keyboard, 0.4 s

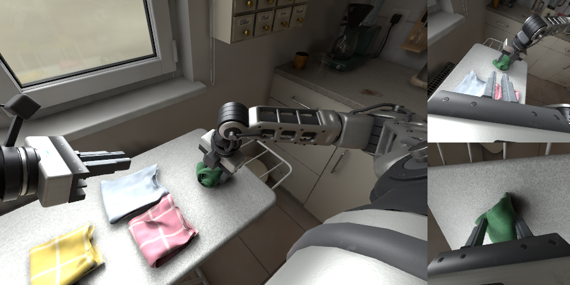R 2 452 364, -18 97 16, 71 24 -66, 54. L -170 276 248, 60 53 60, 72 -2 -70, 13. Base. Head -37 43. Camera 1352, 0 68 73, 100 0 0

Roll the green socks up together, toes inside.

R> d5 s5 k3 l3 z15
